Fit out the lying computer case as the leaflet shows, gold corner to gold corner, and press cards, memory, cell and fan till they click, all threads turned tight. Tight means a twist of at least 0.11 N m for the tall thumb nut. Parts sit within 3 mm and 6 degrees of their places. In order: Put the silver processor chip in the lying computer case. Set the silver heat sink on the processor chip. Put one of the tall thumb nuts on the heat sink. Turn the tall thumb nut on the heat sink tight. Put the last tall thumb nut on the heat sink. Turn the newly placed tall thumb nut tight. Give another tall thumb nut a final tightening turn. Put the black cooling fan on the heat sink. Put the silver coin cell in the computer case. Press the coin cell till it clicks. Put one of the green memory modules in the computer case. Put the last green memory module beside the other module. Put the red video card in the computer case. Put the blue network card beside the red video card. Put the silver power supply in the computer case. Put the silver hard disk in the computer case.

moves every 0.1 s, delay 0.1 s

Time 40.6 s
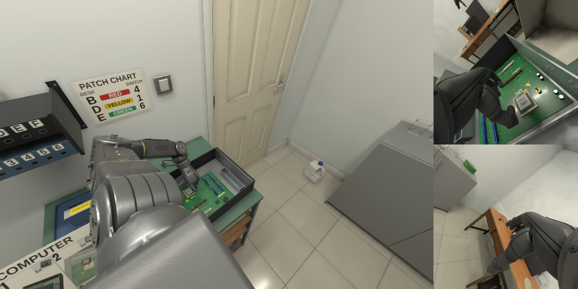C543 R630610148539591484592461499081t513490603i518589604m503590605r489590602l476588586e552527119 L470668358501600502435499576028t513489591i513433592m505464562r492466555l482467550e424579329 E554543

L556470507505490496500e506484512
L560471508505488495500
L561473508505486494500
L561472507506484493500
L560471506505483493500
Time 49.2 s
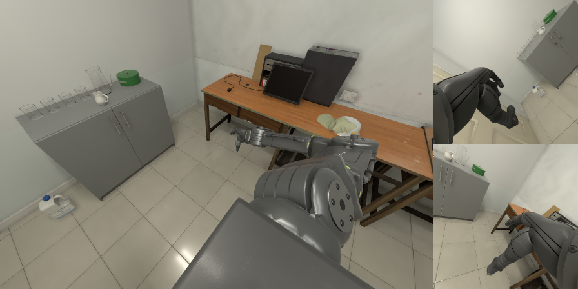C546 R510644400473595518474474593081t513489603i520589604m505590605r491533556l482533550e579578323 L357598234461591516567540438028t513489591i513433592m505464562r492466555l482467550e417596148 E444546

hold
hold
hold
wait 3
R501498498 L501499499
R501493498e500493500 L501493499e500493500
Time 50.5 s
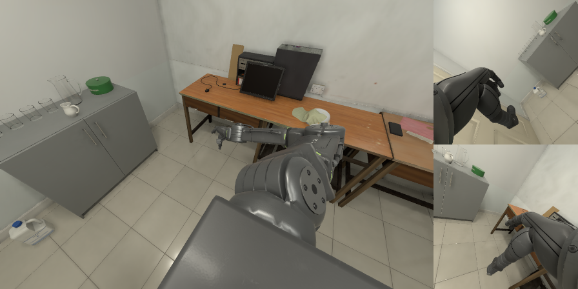C546 R499644400472595517468474591081t513489603i520589604m505590605r491533556l482533550e572577329 L357598224460591514571540442028t513489591i513433592m505464562r492466555l482467550e423595142 E440546

L501499499
hold
hold
B500500502
B500499506
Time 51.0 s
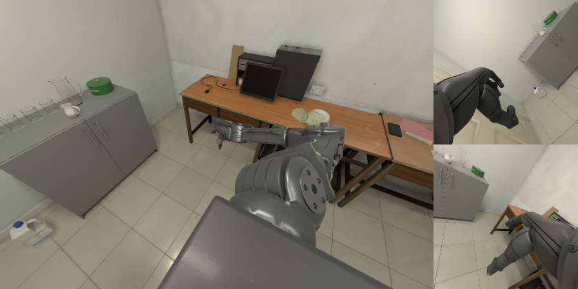C546 R499644400472595517468474591081t513489603i520589604m505590605r491533556l482533550e572578329 L358598224460591513571540442028t513489591i513433592m505464562r492466555l482467550e423596142 E440546

B500498513
B500496520
B500495527
B500494534
B500493541
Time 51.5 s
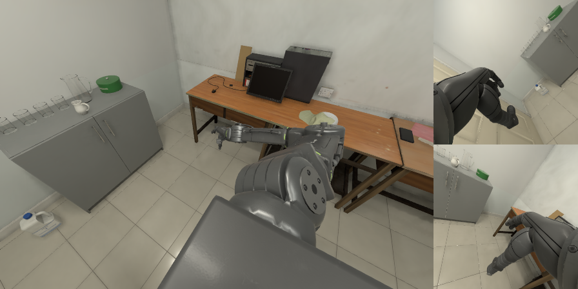C546 R499644400472595517468474591081t513489603i520589604m505590605r491533556l482533550e571578330 L357598224460591513571540442028t513489591i513433592m505464562r492466555l482467550e424596142 E440546

B500491547
B500490553
B500489558
B500489564
B500488569
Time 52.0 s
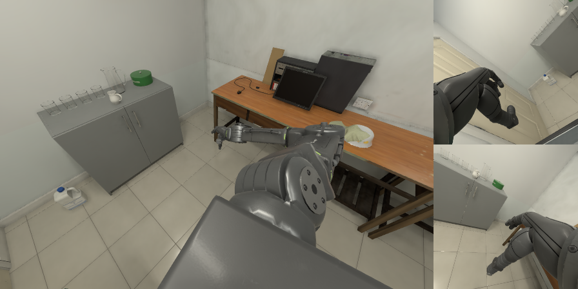C546 R499644400472595517468474591081t513489603i520589604m505590605r491533556l482533550e570578331 L357598224460591514571540442028t513489591i513433592m505464562r492466555l482467550e425596141 E440546

B500487573
B500486577
B501485580
B501485583
B501484585
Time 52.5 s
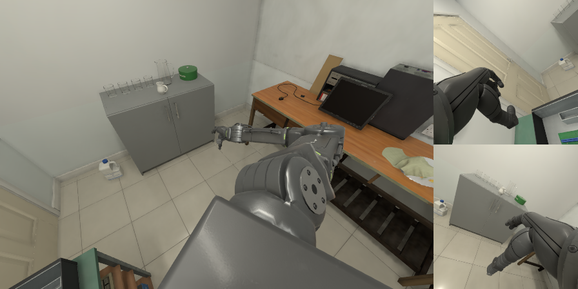C546 R499644400472595517468474591081t513489603i520589604m505590605r491533556l482533550e569578332 L357598224460591514571540442028t513489591i513433592m505464562r492466555l482467550e426596141 E440546

B500484588
B500484589
B500484589
B501484589
R500499499 B501484589
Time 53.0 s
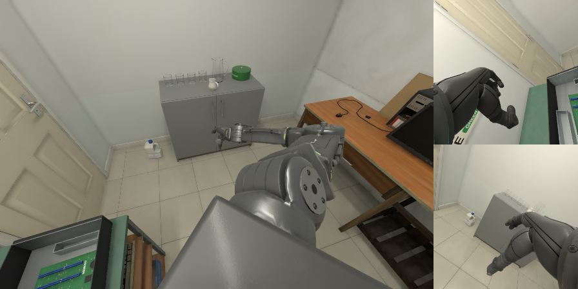C546 R499644400472595517468474591081t513489603i520589604m505590605r491533556l482533550e569578332 L358598224460591514571540442028t513489591i513433592m505464562r492466555l482467550e426596140 E440546

B501484588
B500484586
B500485583
B500486580
B501486577
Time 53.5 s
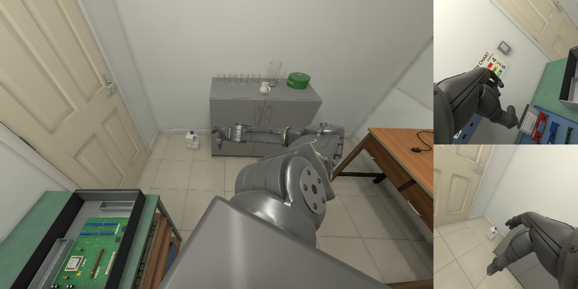C546 R499644400472595516468475591081t513489603i520589604m505590605r491533556l482533550e570578331 L358598224460591514571540442028t513489591i513433592m505464562r492466555l482467550e426596140 E440546

B501486574
B500487570
B500489565
B500490559
B500490553
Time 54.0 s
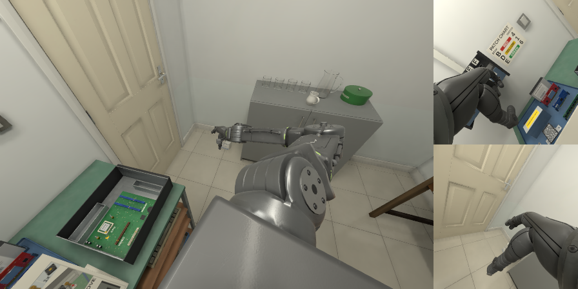C546 R499644400472595516468475591081t513489603i520589604m505590605r491533556l482533550e570578330 L357598224460591514571540442028t513489591i513433592m505464562r492466555l482467550e425596141 E440546

B500491547
B500492542
B500494535
B500495528
B500496521
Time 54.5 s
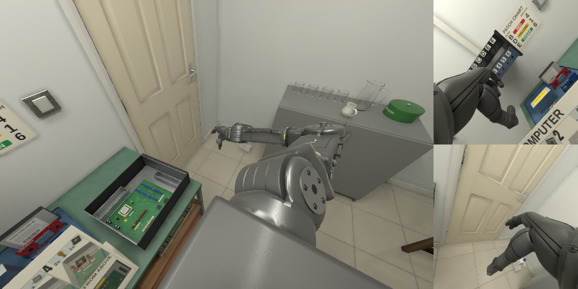C546 R499644400472595516468475591081t513489603i520589604m505590605r491533556l482533550e572578329 L357598224460591513571540442028t513489591i513433592m505464562r492466555l482467550e424596142 E440546

B500497514
B500499507
B500500504
B500499507
B500497514
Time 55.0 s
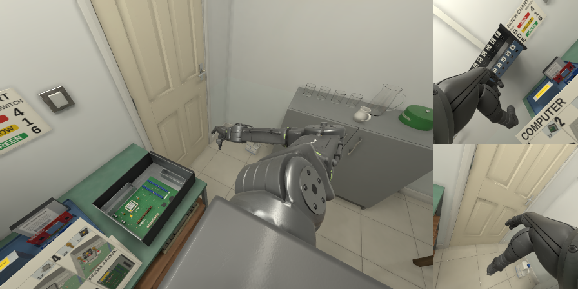C546 R499644400472595517468474591081t513489603i520589604m505590605r491533556l482533550e572578329 L358598224460591513571540442028t513489591i513433592m505464562r492466555l482467550e423596142 E440546

B500496522
B500495529
B500493536
B500492543
B500491549
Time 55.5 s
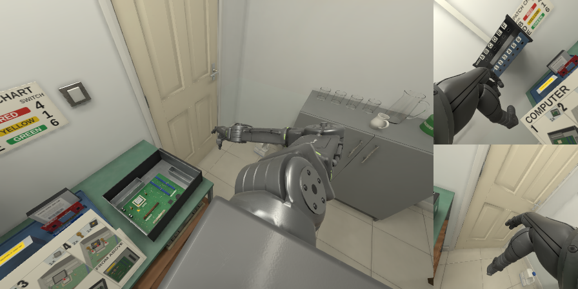C546 R499644400472595517468474591081t513489603i520589604m505590605r491533556l482533550e571578330 L358598224460591514571540442028t513489591i513433592m505464562r492466555l482467550e425596141 E440546

B500490554
B500489560
B500488565
B500487570
B500487574
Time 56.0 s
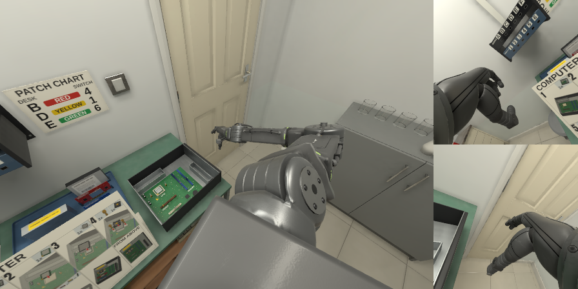C546 R499644400472595517468474591081t513489603i520589604m505590605r491533556l482533550e570578331 L357598224460591514571540442028t513489591i513433592m505464562r492466555l482467550e425596141 E440546

B500486579
B501485582
B501485584
B501485586
B500484587
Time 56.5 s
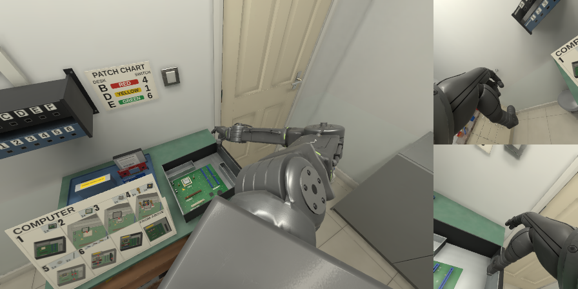C546 R499644400472595517468474591081t513489603i520589604m505590605r491533556l482533550e569578331 L357598224460591514571540442028t513489591i513433592m505464562r492466555l482467550e426596140 E440546

B500483589
B500484589
B501484589
B501484588
B501484587
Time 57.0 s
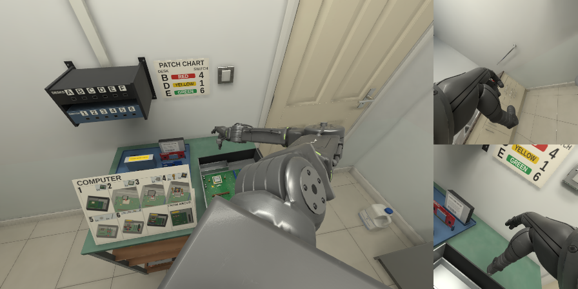C546 R499644400472595517468474591081t513489603i520589604m505590605r491533556l482533550e569578332 L357598224460591514571540442028t513489591i513433592m505464562r492466555l482467550e426596141 E440546

B500485584
B500485582
B500486579
B501486575
B501487571
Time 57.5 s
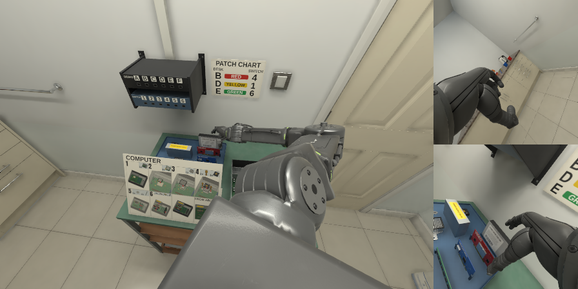C546 R499644400472595517468474591081t513489603i520589604m505590605r491533556l482533550e570578331 L357598224460591514571540442028t513489591i513433592m505464562r492466555l482467550e425596141 E440546

B500488567
B500489562
B500490555
B500491550
B500492544
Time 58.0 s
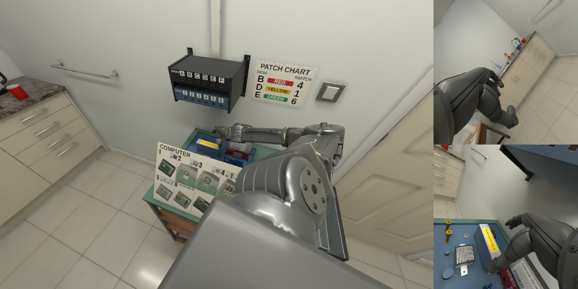C546 R499644400472595517468474591081t513489603i520589604m505590605r491533556l482533550e571578330 L358598224460591514571540442028t513489591i513433592m505464562r492466555l482467550e425596141 E440546

B500493537
B500495530
B500496524
B500497517
B500498509
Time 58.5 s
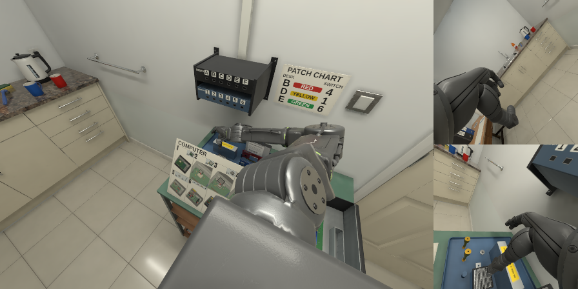C546 R499644400472595517468474591081t513489603i520589604m505590605r491533556l482533550e572578329 L358598224460591514571540442028t513489591i513433592m505464562r492466555l482467550e423596142 E440546

hold
hold
hold
hold
R495511503495501495500t500505501i500492501m500495500
R490524507491502490500t500510501m500490500
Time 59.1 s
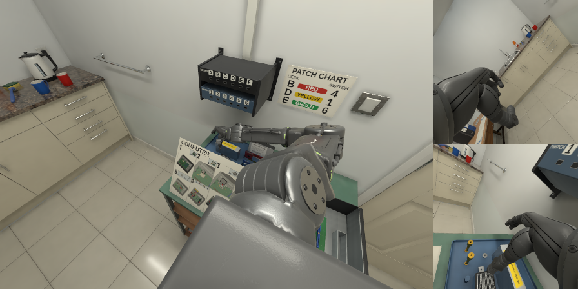C546 R499644400472595516468475591081t513490603i520588604m505589605r491533556l482533550e572577330 L358598224460591513571540442028t513489591i513433592m505464562r492466555l482467550e423596142 E440546

R489534512487502485500t500508501i500494500m500495500e459485539
R492537515487501483500t500505500i500497500m500495500e457503530
R496540515487497482500t500507501i500496501m500496500r500500499l501500499e459521517
R499547510487490481500t500501500i500499500m500499500l501500500e458535508
R503549504489481484500m500499500
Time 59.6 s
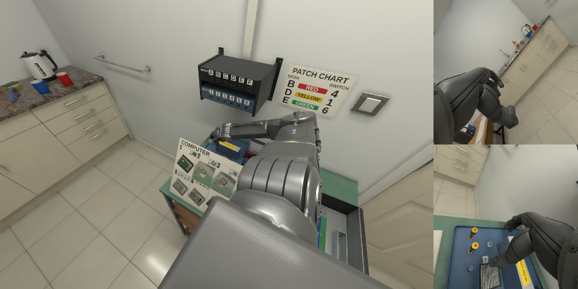C546 R496660405494600498465499594065t513502605i520578606m505579605r491533555l482533550e555580340 L358598224460591513571540442028t513489591i513433592m505464562r492466555l482467550e423596142 E440546

R510543496493473490500
R518532491498469498500
R525520487503469503500
R528510486506471506500
R525503487507476507500
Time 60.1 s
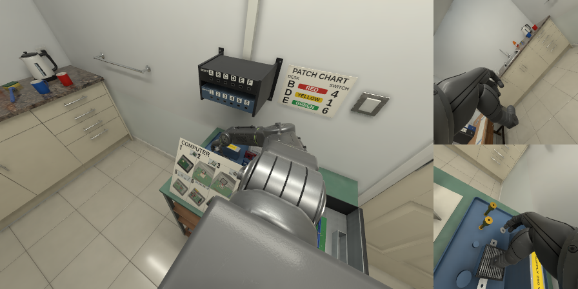C546 R503676402506600492432510573067t513500605i520579605m505579605r491533555l482533550e552587339 L358598224460591514571540442028t513489591i513433592m505464562r492466555l482467550e423596142 E440546

R519500490506482507500
R511499494504490504500
hold
hold
hold
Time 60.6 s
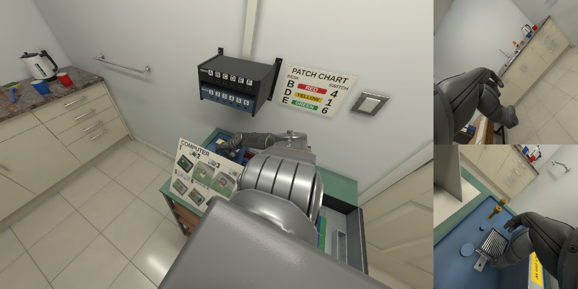C546 R508677400500600500418500558067t513500605i520579605m505579605r491533555l482533550e556590335 L357598224460591513571540442028t513489591i513433592m505464562r492466555l482467550e423596142 E440546

hold
R500504499
R500510499501500501500
R500514499
R500514499
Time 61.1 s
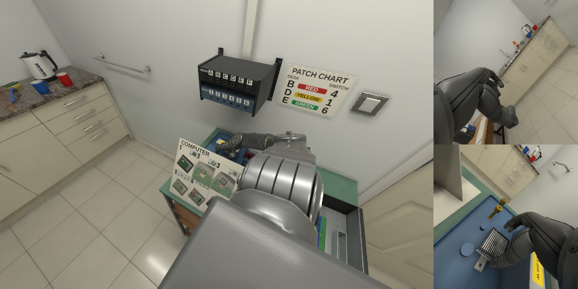C546 R508679400500600500418500558067t513500605i520579605m505579605r491533555l482533550e554593334 L358598224460591513571540442028t513489591i513433592m505464562r492466555l482467550e423596142 E440546

R500512499
R500509499
hold
hold
hold
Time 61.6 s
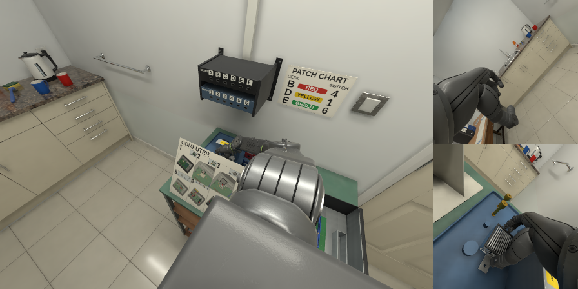C546 R508683400499600500418499558067t513500605i520579605m505579605r491533555l482533550e551597332 L358598224460591513571540442028t513489591i513433592m505464562r492466555l482467550e423596142 E440546

hold
Rt500505500i500494500m500495500
hold
Ri500495500m500495500
Rt500504500i500495500m500495500
Rt500504500i500495500m500495500
